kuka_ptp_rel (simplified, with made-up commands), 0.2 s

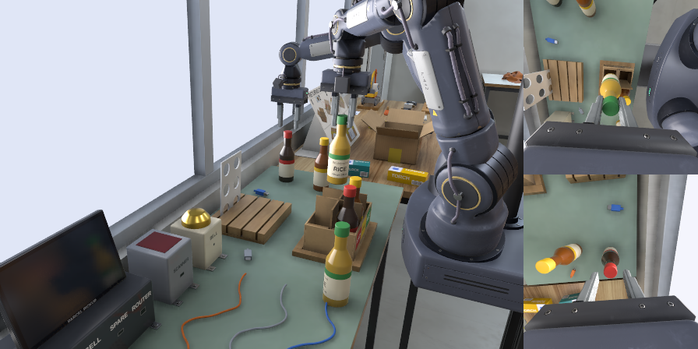R joints 9 44 16 63 -32 77 -79, 595 -264 198, 0 1 -100, 100 0 0, 44. L joints -22 24 27 97 -24 78 -34, 358 5 297, 0 0 -100, -100 0 0, 27. Torso joints 524. Base. Camera 134 1017 555, 37 -85 -37, -92 -40 2

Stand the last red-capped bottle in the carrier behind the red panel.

R: PTP_REL {A1 0.07, A2 0.14, A3 -0.04, A4 0.20, A5 -0.05, A6 -0.33, A7 0.07}
L: PTP_REL {A1 0.04, A2 0.21, A3 -0.09, A4 0.17, A5 -0.13, A6 -0.36, A7 0.04}
L: GRIP(0.0)
